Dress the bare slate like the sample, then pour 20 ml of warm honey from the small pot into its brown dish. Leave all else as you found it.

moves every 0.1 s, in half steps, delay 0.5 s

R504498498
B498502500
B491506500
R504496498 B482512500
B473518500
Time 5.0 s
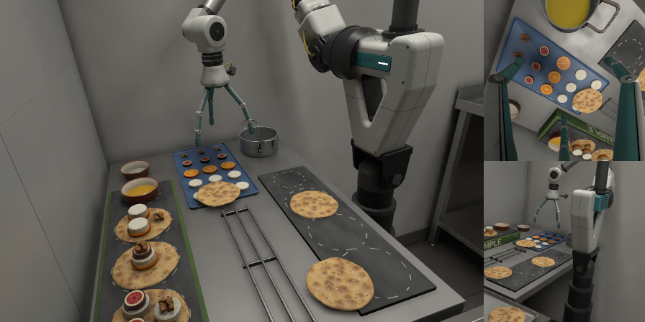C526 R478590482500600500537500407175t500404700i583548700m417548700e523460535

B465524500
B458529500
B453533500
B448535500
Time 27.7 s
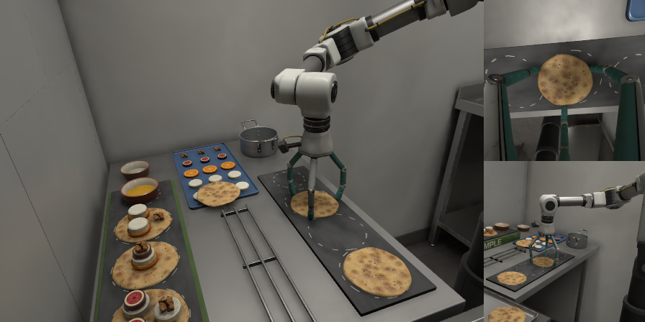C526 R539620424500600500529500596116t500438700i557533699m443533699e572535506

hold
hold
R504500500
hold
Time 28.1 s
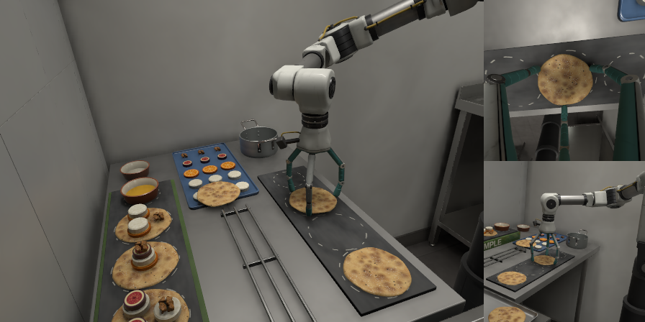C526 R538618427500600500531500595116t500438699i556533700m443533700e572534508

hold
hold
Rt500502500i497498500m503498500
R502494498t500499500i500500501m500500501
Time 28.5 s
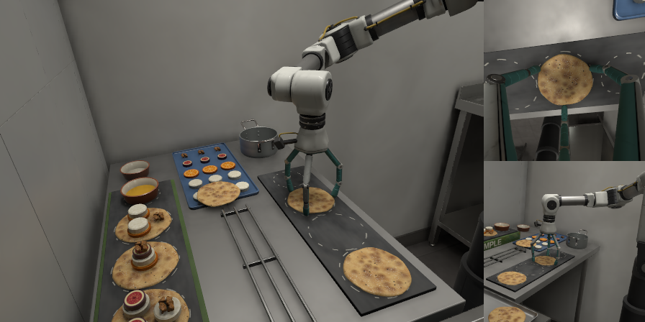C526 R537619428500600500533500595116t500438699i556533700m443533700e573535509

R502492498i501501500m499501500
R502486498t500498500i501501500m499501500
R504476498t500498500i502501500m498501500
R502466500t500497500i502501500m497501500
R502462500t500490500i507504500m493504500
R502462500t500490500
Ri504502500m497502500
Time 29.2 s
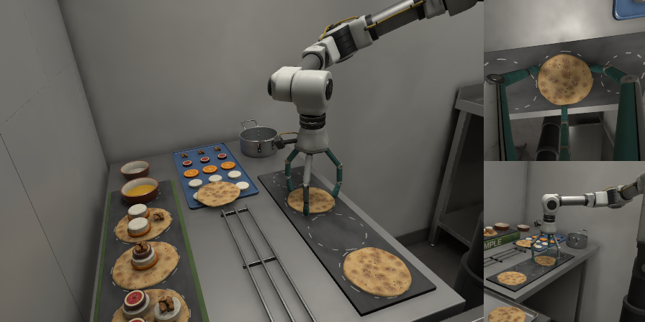C526 R537619428500600500533500595119t500437699i558534700m442534700e573535509

R504484498t500498500
hold
hold
hold
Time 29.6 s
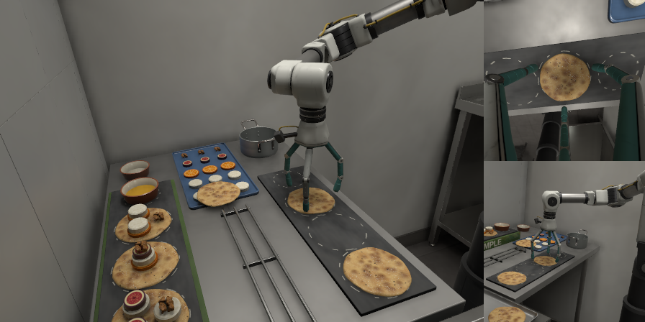C526 R537615429500600500533500595132t500429699i562537700m437537700e573533510

hold
B505497500
B515491500
B527484500
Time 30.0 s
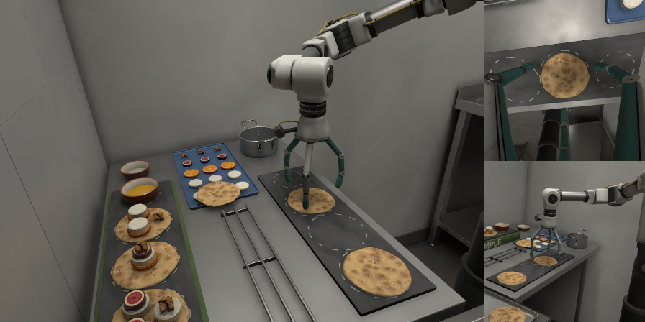C526 R537612429500600500533500595137t500425699i564538700m435538700e572532510

B536478500
B544473500
B550469500
B554467499
B556467499
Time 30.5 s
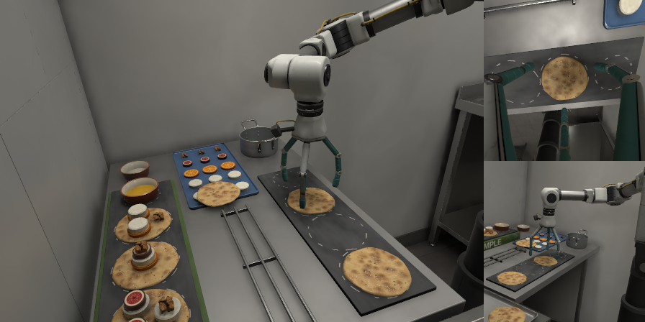C526 R534612428500600500532500595137t500425699i564538700m435538700e569532510

B556468500
B553469500
B548472500
B541476500
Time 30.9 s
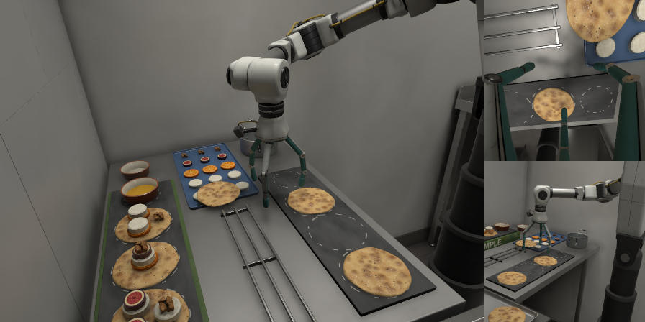C526 R510612433500600500533500595137t500425699i564538700m435538700e549532514

B532481500
B522487500
B512493500
hold
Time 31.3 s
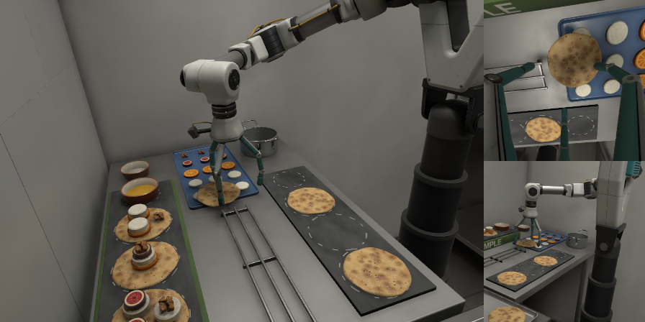C526 R483613438500600500533500594137t500425699i565538700m435538700e521532518

hold
hold
hold
hold
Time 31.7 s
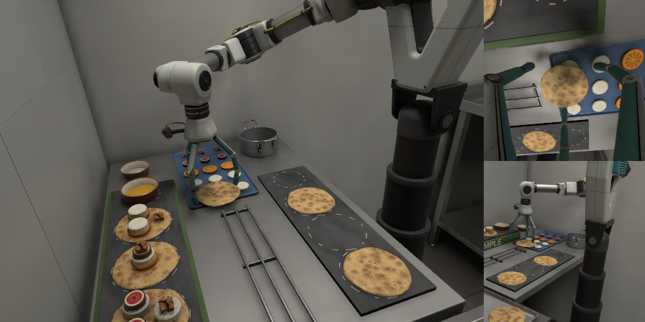C526 R469613440501600500533500595137t500425699i565538700m435538700e505532520

hold
hold
hold
hold
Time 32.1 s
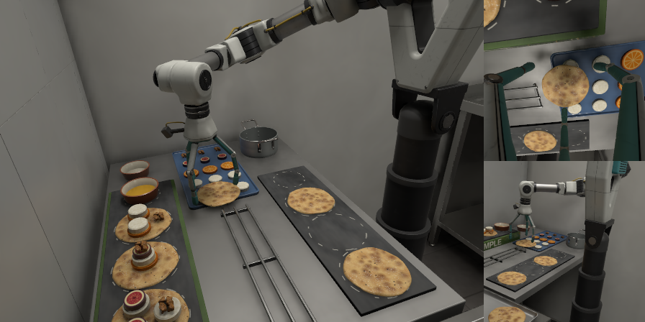C526 R469612439500600500533500595137t500425699i565538700m435538700e503532520

R502494500t500501501
R502472500t500507501i496497500m504497500
R500444500t500512500i491494500m509495500
R491412507i491494500m510494500
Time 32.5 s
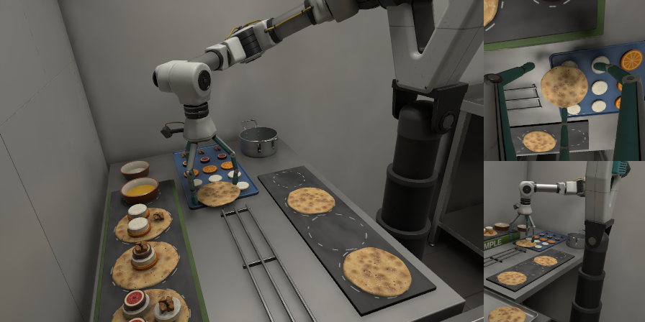C526 R469612440500600500533500595137t500425699i565538700m435538700e504532521

R477394516500500502500t500502500i496498500m505497500
R451402537t500504500i494497500m506496500
R425424553500502502500t500501500i499500500m501500500
R404456567500502502500t500505500i495497500m505497500
R395480576500502504500t500499500i501500500m499501500
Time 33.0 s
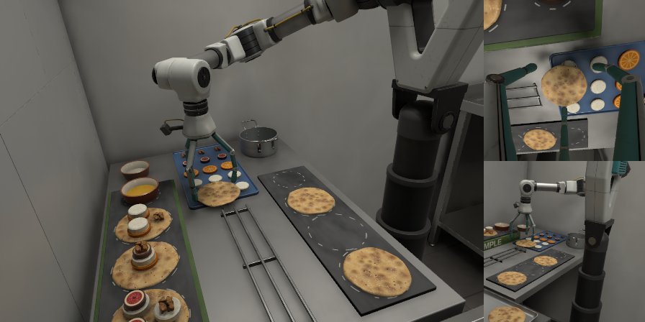C526 R469609440500600500533500595126t500432700i560535700m439535700e503531521

R389492579t500499500
R389498579501502506500i502501500
R387500579501502506500
R387500579501502506500
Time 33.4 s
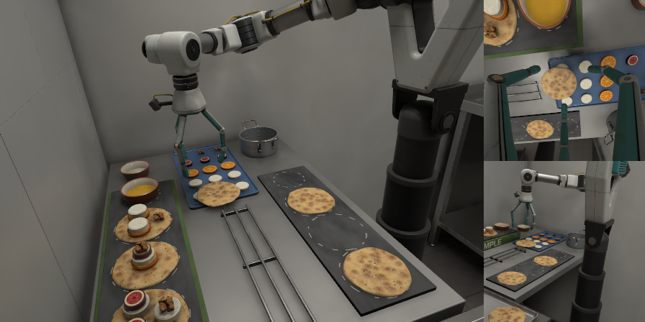C526 R462594444499600500533500594110t500438700i553531700m447530700e502524524

R389502581501502506500
R389502581501502506500
R389504581501502506500
R391510579501502506500
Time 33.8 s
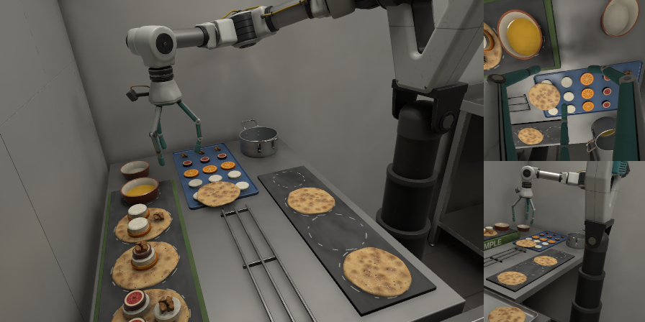C526 R444592457498600500534501594111t500437700i554531700m446531700e502521526

R400530572501502506500
R414550563501502506500
R442570544
R466576525
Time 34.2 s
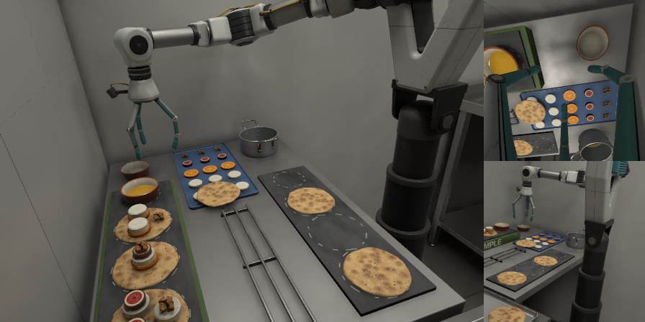C526 R427593468496600500535502594112t500437700i554531700m446531700e500519523

R489572511502500504500
R498556504
R504534500
hold
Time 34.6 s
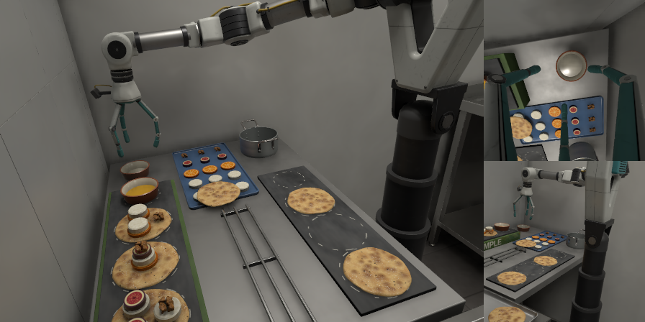C526 R408597481494600499536503593112t500437700i554531700m446531700e496517514

R506504497
hold
hold
hold
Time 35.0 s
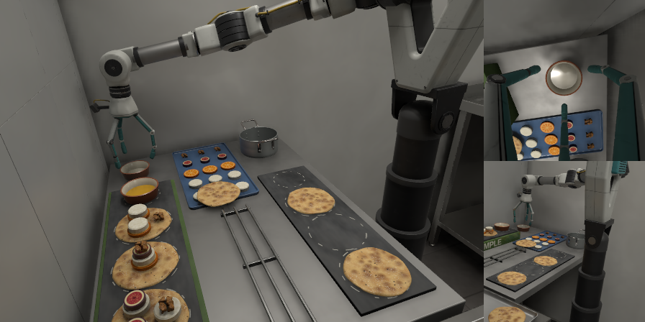C526 R403609485493600500536503593112t500437700i554531700m446531700e494520507

hold
hold
R506494499
hold
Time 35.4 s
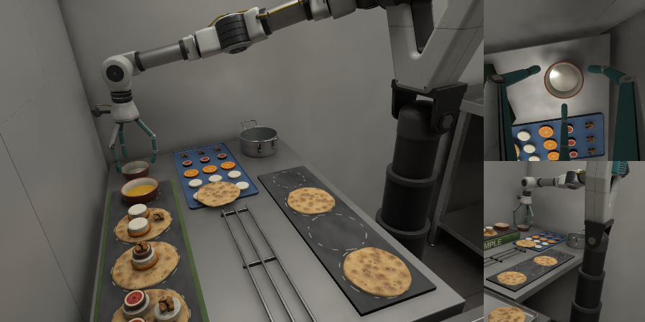C526 R403612485492600500536503593112t500437700i554531700m446531700e495521506

hold
R506494499
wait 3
R508508499
R512520497
R510532497
R508534497
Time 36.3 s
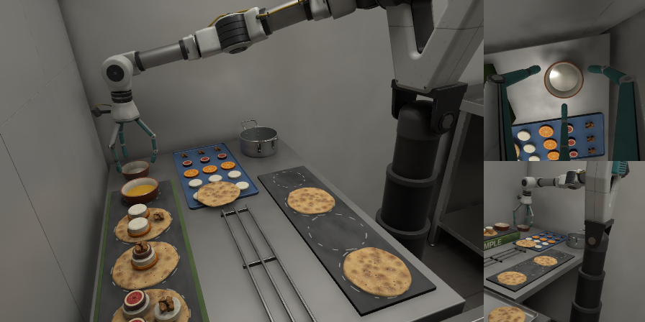C526 R403611485492600500536503593112t500437700i554531700m446531700e495521506

R504532500
R504524500
R504514498
hold
hold
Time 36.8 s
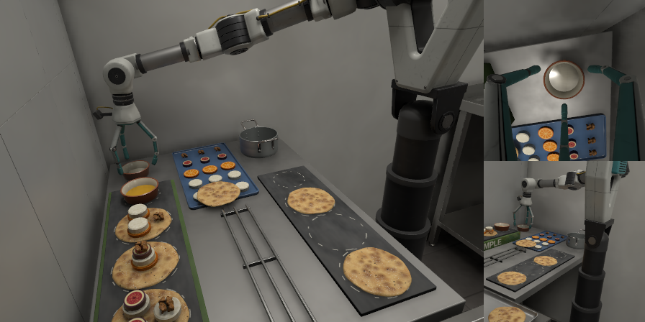C526 R403614485492600500536503593112t500437700i554531700m446531700e495523506

hold
hold
Rt500505500i496498500m504497500
Rt500511500i491495500m509495500
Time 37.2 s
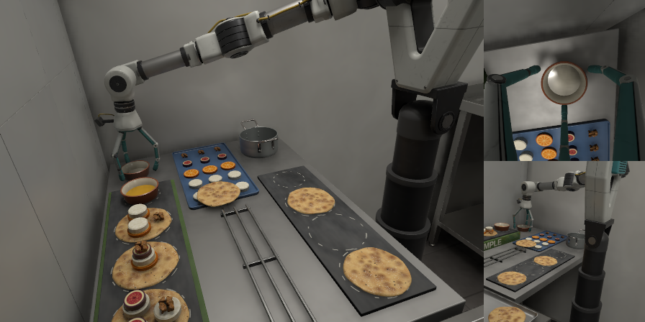C526 R403619485492600500536503593112t500437700i554531700m446531700e495524503

Rt500511500i490494500m510494500
Rt500512500i490494500m510494500
Rt500502500i498499500m502499500
Rt500504499i495497499m505497499
hold
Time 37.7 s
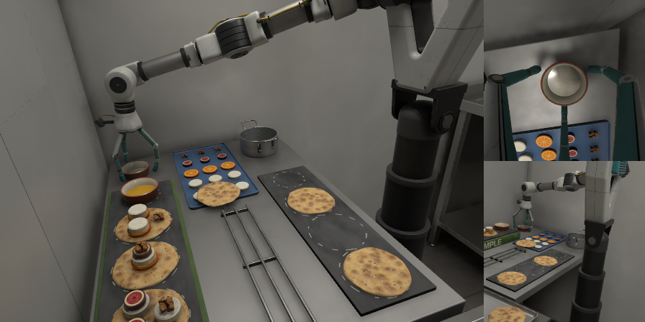C526 R403620485492600500536503593107t500440700i552530700m448530700e495525503

Rt500505499i494497499m506497499
R510486499t500504500
R516470498
R534460497
R558456492
R579460488500498500500
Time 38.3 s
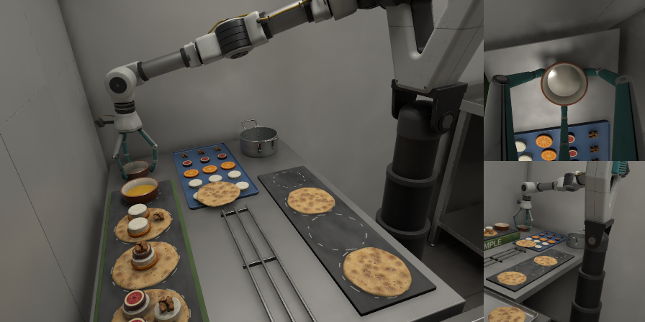C526 R403620485492600500536503593086t500451699i543525699m457525699e495525503

R589468485
R583474486
R571484487
R551488491
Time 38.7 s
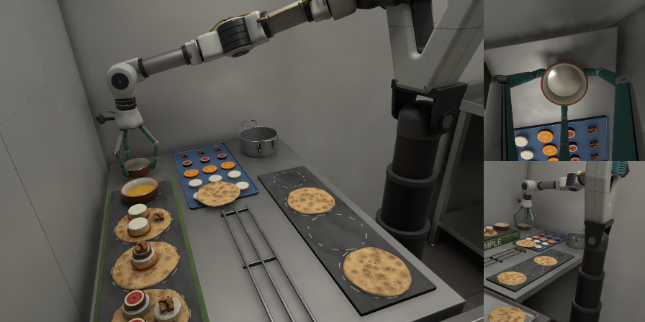C526 R405616484492600500536503593086t500451699i543525699m457525699e496524507

hold
R516494496
hold
hold
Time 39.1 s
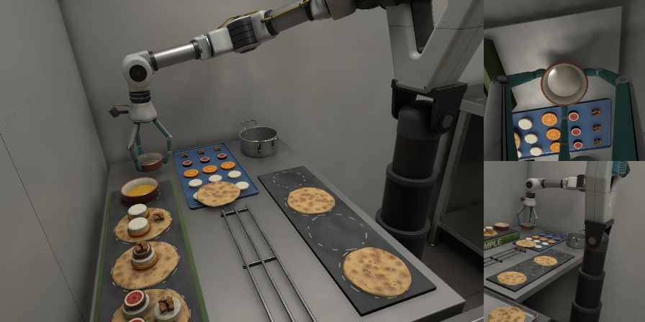C526 R418612483491600501535503594086t500451699i543525699m457525699e502524523

hold
hold
hold
R502496500
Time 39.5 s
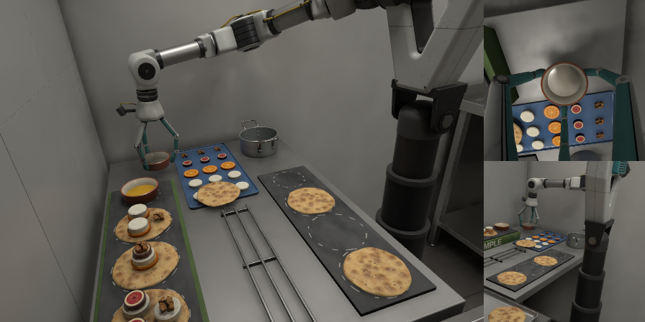C526 R423611482492600500535503594086t500451699i543525699m457525699e504524528

hold
hold
R502496498
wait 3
B496501500
B484505500
B471509500
B464511500
B468510500
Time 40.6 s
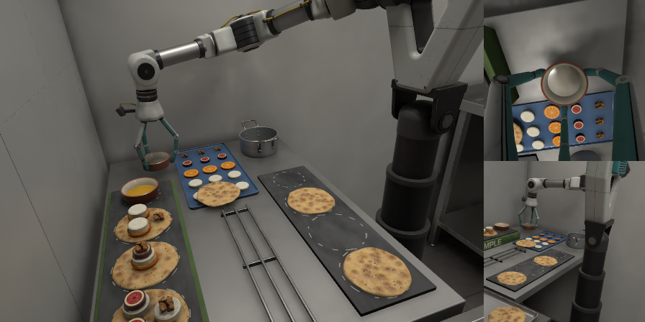C526 R422611482492600500535503594086t500451699i543525699m457525699e504524528

B481506500
B492507500
Ri495496500 B494517500
B489531500
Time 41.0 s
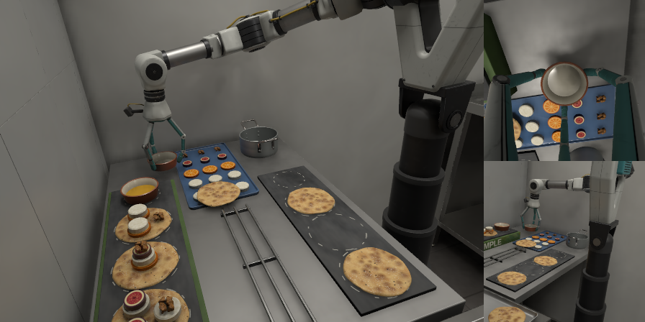C526 R431612483493600500535502594086t500451699i543525699m457525699e510524529

B486539500
B487536500
B491524500
hold
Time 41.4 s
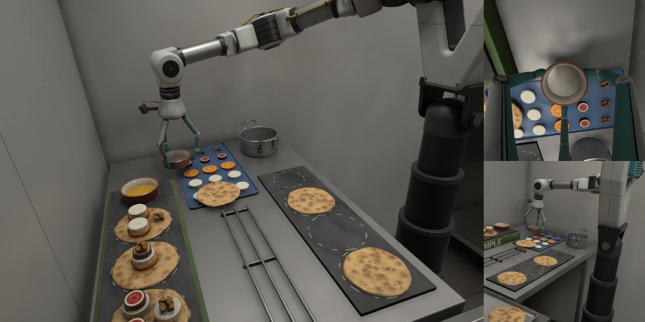C526 R439611482492600500535503594086t500451699i543525699m457525699e520524528

hold
hold
hold
hold
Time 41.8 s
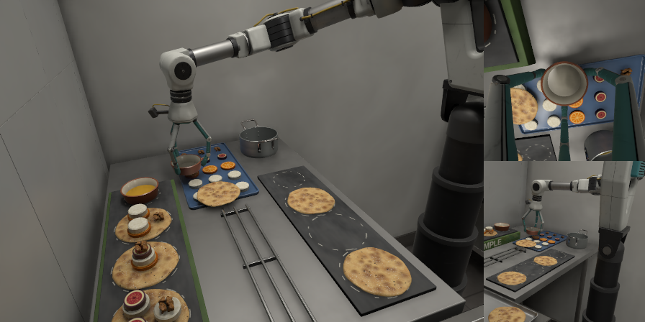C526 R451610469492600501535502594086t500451699i543524700m457525699e530524517

hold
hold
hold
Rm505496500
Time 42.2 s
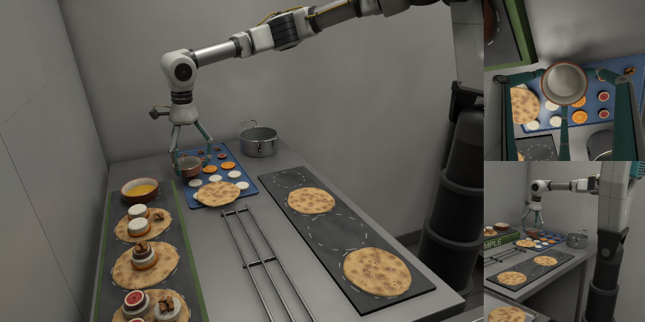C526 R450611471492600500535502594086t500451699i543524700m458525699e532524516

hold
hold
R526490498 B500500500
R551484491
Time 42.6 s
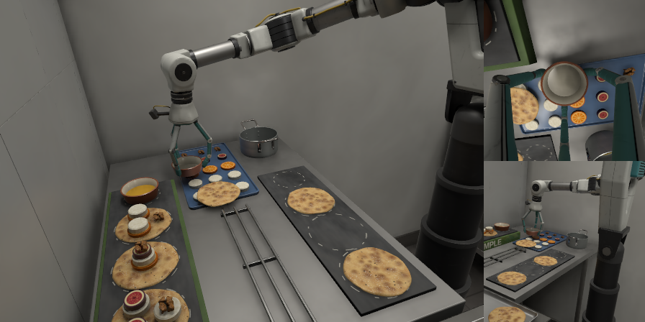C526 R450611470492600500535503594086t500451699i543524700m458525699e532524516

R587484486
R613490483500498500500
R633496479
R641500478
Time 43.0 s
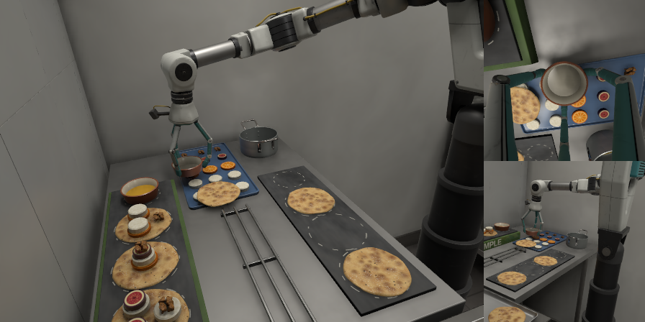C526 R451611470492600500535502594086t500451699i543524700m457524699e532524516

R644502476500498498500
R645502478500498498500
R645502478
R645502478500498498500
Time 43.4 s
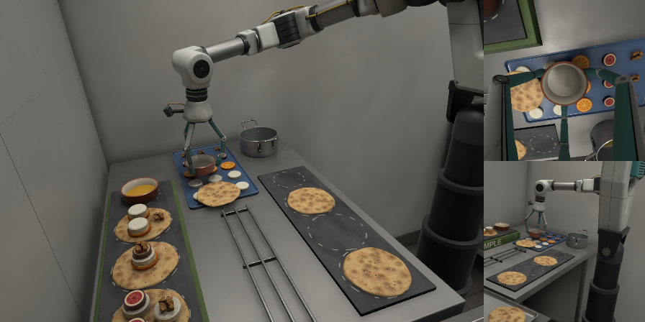C526 R464610468492600500535503594086t500451699i543524700m457524699e536523523

R644504476
R642504476500498498500
R639504479
R631506479500498498500
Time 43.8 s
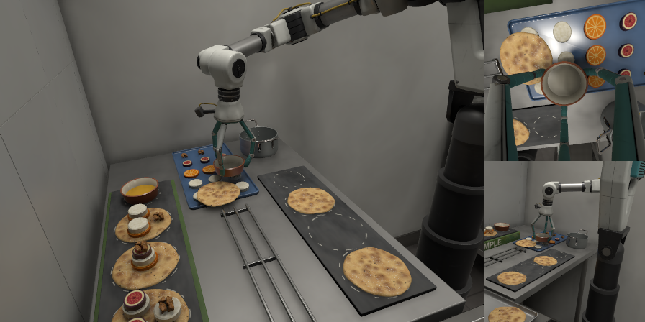C526 R486610464491600500534503594086t500451699i543524700m457524699e544522533

R613510483
R591518485500498498500
R559524490
R533526493i494498500
